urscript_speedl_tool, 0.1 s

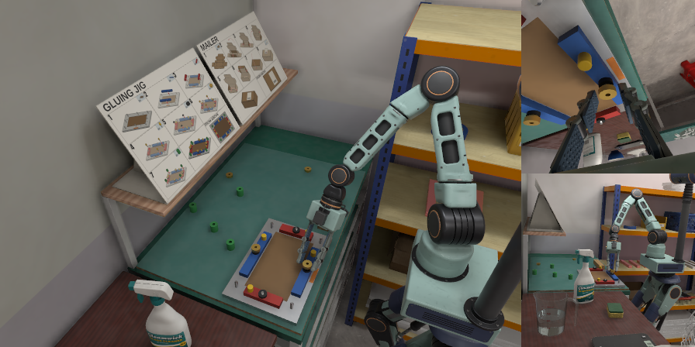R 124 927 749, -34 83 -43, 78 0 -62, 38. Base. Camera 1010, -2 62 79, 100 3 0

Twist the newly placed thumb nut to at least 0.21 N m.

speedl(in_tool([-0.007, -0.008, -0.005, -0.28, 0.26, -0.54]), a=5)
rq_move(184)
set_base([0.000, 0.000, 0.00])
